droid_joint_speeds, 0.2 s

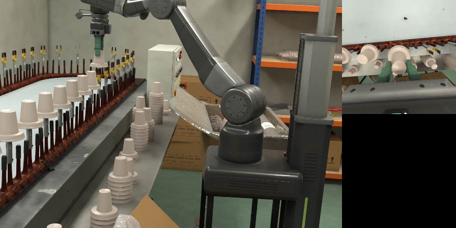R joints 27 52 26 0 102 -27, 634 -360 265, 0 0 -100, 0 -100 0, 35. Torso joints 436. Base. Camera 156 1491 454, 9 -97 -22, -99 -10 5

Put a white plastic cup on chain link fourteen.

[0.00, -0.01, 0.27, 0.00, -0.26, 0.00, 0.71, 0.000, 0.000, 0.000, 0.00]
